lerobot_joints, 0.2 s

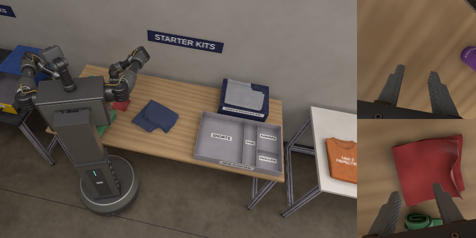R joints 87 28 -123 119 -56 -20 18, 397 -195 81, 2 6 -100, -37 -93 -7, 48. L joints 88 12 -126 124 -63 -32 110, 382 140 86, 18 1 -98, 98 1 18, 36. Torso joints 832. Base. Camera -993 -372 1681, 57 -14 -81, -18 -98 5
{"right_j1.pos": 86.9, "right_j2.pos": 27.7, "right_j3.pos": -123.4, "right_j4.pos": 119.2, "right_j5.pos": -56.2, "right_j6.pos": -19.8, "right_j7.pos": 17.7, "right_grip.pos": 43, "left_j1.pos": 87.6, "left_j2.pos": 11.9, "left_j3.pos": -126.4, "left_j4.pos": 124.4, "left_j5.pos": -63.2, "left_j6.pos": -31.7, "left_j7.pos": 109.6, "left_grip.pos": 33, "t1.pos": 832.3, "forward.pos": 0.0, "left.pos": 0.0, "turn_left.pos": 0.0}

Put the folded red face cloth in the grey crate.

{"right_j1.pos": 85.3, "right_j2.pos": 23.4, "right_j3.pos": -123.6, "right_j4.pos": 114.7, "right_j5.pos": -57.5, "right_j6.pos": -18.3, "right_j7.pos": 18.7, "right_grip.pos": 34, "left_j1.pos": 87.6, "left_j2.pos": 12.0, "left_j3.pos": -126.4, "left_j4.pos": 124.4, "left_j5.pos": -63.2, "left_j6.pos": -31.6, "left_j7.pos": 109.5, "left_grip.pos": 33, "t1.pos": 832.1, "forward.pos": 0.1, "left.pos": 0.0, "turn_left.pos": 0.0}
